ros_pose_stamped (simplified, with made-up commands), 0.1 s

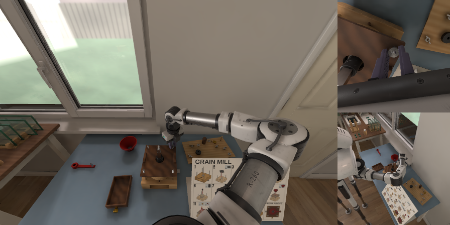R 685 73 162, 1 0 -100, 71 -70 1, 20. Base. Camera 256 16 721, 79 15 -60, 18 -98 0
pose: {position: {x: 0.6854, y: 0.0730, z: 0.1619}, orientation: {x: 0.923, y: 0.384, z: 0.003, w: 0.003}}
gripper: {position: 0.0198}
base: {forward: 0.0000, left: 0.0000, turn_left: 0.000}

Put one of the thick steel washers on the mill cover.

pose: {position: {x: 0.6854, y: 0.0730, z: 0.1559}, orientation: {x: 0.923, y: 0.384, z: 0.004, w: 0.003}}
gripper: {position: 0.0000}
base: {forward: -0.0001, left: 0.0001, turn_left: 0.000}
